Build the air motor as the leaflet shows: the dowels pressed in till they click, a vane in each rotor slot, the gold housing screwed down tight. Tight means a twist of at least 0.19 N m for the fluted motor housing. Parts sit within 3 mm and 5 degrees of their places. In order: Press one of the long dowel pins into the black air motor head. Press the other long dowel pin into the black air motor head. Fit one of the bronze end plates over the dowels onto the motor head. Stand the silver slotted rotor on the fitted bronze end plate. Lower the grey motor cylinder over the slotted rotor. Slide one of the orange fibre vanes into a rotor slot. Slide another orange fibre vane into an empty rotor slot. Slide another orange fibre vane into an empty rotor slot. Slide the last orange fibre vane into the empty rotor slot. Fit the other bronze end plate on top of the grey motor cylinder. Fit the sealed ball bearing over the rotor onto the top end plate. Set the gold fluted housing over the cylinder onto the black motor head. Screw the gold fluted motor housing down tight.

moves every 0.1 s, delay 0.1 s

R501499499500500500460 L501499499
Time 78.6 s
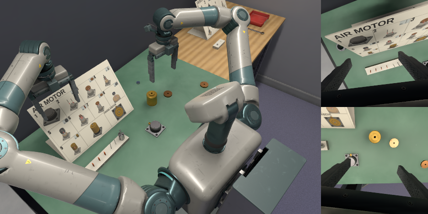C548 R503676459500600500572500569128e582624486 L402674402500600500572500569128e402619318

R497501495500500500460 L497499494500499500500
R490504488500499500460 L490499485500497500500
R478511476500499500460 L477499469500493500500
R464518462500498500460e454495495 L462499451500488500500e492511459
R453525449500497500466e438493490 L450499437500482500500e492514447
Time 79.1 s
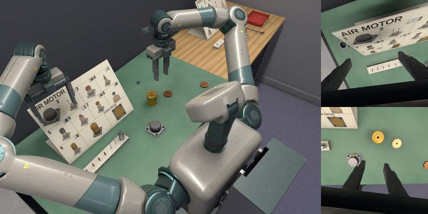C548 R499678455500600500572500570039e578623486 L398674397500600500569500572128e402620315

R445529441500496500500e428494486 L443500428500477500500e494516442
R442531438500495501500e422497481 L442500426500476500500e495518444
R441532437500494501500e419501477 L445500430500478501500e497518450
R441533437500494501500e418505472 L455499441500483501500e498515461
R441533437499494501500e418508468 L466499456499488501500
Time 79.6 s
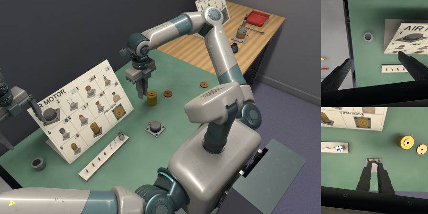C548 R477689433501600501567499574016e552621480 L376674370500600501546499589128e399627293

R441534437499494501500e420512464 L480498472
R441534438499494501500e422515460 L490498485
R445536442500495501500e428519459
R451537448500496502500e437522461
R463536459500497502500e452522470 L501499499500500500500
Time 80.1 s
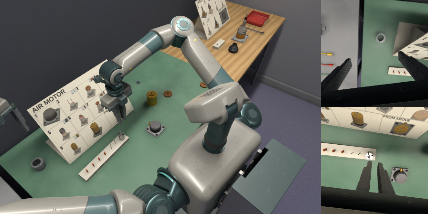C548 R455703409501600500561499579016e521624465 L369674361500600500539500592128e399629285

R475531473e467520480
R487522486
R495512494499499501500
R499505498
hold
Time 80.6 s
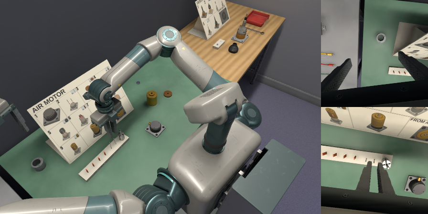C548 R446713400500600500560500580016e508631457 L369674361500600500539500592128e400630285

hold
R501499500 L502499500
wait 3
R503498500 L503497500
L504497500
hold
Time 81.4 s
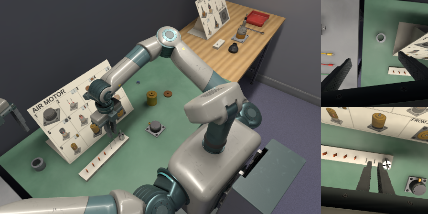C548 R446713400500600500559500581016e508631457 L369674361500600500539500592128e400630285

hold
hold
R501503501500500499500
R501508502499500498500
R501516502
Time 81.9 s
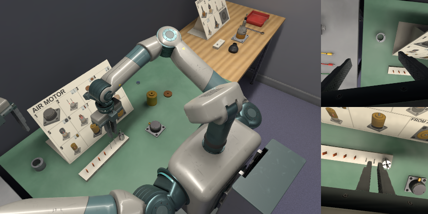C548 R446713400500600500559500581016e508631457 L369674361500600500539500592128e400629285

R502523501499500498500
R502528501
R502529500
R502525500
R501519500
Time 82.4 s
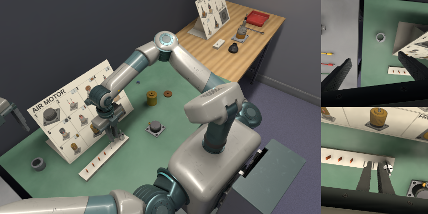C548 R446723400503600499559499581016e505637458 L369674361500600500539500592128e400629285

R501511500
hold
hold
hold
R502499500500500501484
hold
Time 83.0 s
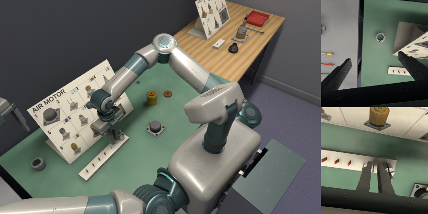C548 R446727400503600499559499581016e504640459 L369674361500600500539500592128e400629285

R501499500
R501499500500500500500
hold
hold
R501494500e500496498
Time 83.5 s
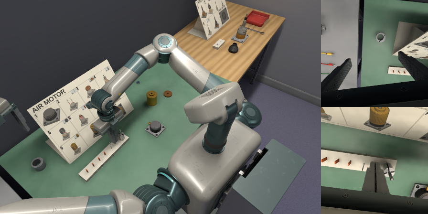C548 R446727400502600498559500581001e505640459 L369674361500600500539500592128e400629285

R501488500e501492497
R502477500
R503466501
R507449503
R515436507
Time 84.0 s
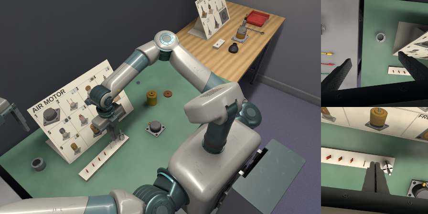C548 R446720400502600498559500580001e506637458 L369674361500600500539500592128e400629285

R534438517501500501500e538465515
R554451527e553469528
R571475536e564481540
R579496541501500501500e569494546 L502498501
R583513543e572505548
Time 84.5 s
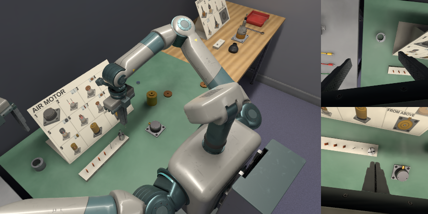C548 R463701409501600499559500580001e521624465 L369674361500600500539500592128e400629285

R583521542e573512546
R577527539e569518541
R568529533500500500500e562522534
R551529525e545522525
R534526516
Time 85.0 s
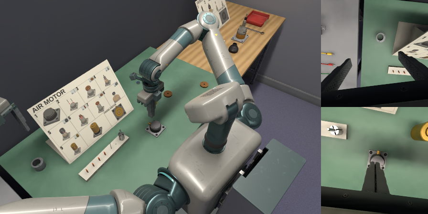C548 R491710425499600500559501580001e549628483 L369674361500600500539500592128e400629285

R518517507
R509510503
hold
hold
hold
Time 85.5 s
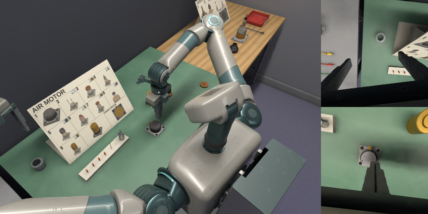C548 R498715428499600500559500580001e556633487 L369674361500600500539500592128e400629285

R501501500
R500503499501500500500
R500505499
R500507499
R501507499
R502506500
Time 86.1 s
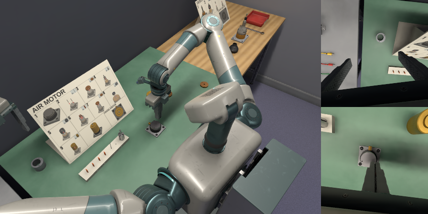C548 R497717428500600501559500580001e555633487 L369674361500600500539500592128e400629285

R502504500
hold
hold
hold
R501502500
R501504500
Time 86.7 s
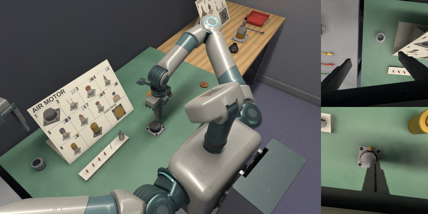C548 R497719428499600501559500580001e555634488 L369674361500600500539500592128e400629285

R501506500
R502507500
R502507500
R502507500
R502507500
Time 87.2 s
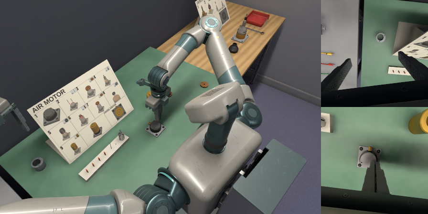C548 R497720428499600501559499580001e554635488 L369674361500600500539500592128e399629285

R501505500
R501501500
R501498500
hold
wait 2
R502498500500500500514
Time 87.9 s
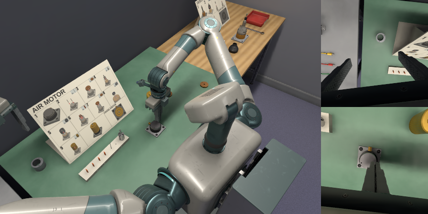C548 R497721428500600501559500580001e554636488 L369674361500600500539500592128e400629285

hold
hold
R501499500
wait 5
R501500499
hold
hold
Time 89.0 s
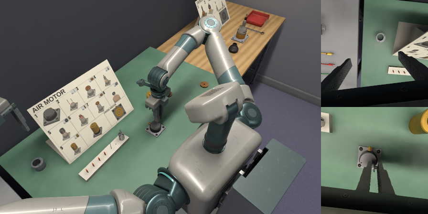C548 R497720428500600501559499580015e554636488 L369674361500600500539500592128e400629285

hold
hold
R502494500
R502488500e505492498
R502477500e508486496
R499468498e506481493
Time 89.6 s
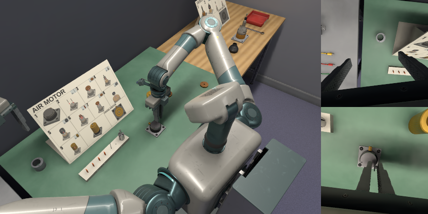C548 R497719427500600501559499580015e554635488 L369674361500600500539500592128e400629285

R484463490e489478487
R466463479e468477479
R447474468e444482472
R434486460e430489466
R428497455e423497461
